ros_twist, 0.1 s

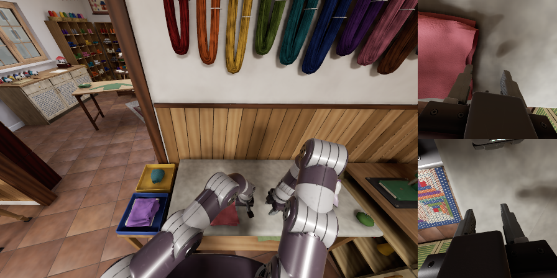R 389 -322 970, 4 5 -100, 100 0 4, 46. L 422 -188 902, 4 -6 -100, -5 -100 6, 50. Base. Camera 41 9 1724, 78 0 -63, 0 -100 0

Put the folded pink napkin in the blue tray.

right_twist: {linear: {x: 0.000, y: 0.000, z: 0.000}, angular: {x: 0.00, y: 0.00, z: 0.00}}
right_gripper: {position: 0.046}
left_twist: {linear: {x: 0.005, y: 0.138, z: 0.017}, angular: {x: -0.03, y: 0.04, z: -0.01}}
left_gripper: {position: 0.050}
cmd_vel: {linear: {x: 0.000, y: 0.000}, angular: {z: 0.00}}
